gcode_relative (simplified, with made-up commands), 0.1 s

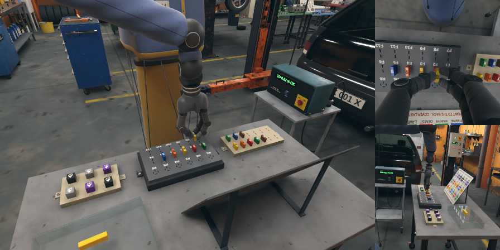R 658 -114 121, 1 7 -100, 2 100 7, 2, tips 0 -13 175, 15 12 177, -15 12 178. Base. Camera 1257 -404 620, -75 33 -57, 40 92 0

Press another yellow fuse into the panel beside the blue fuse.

G91 G1 X0.9 Y-22.7 Z0.4 A0.0 B0.0 C0.0 S0.0
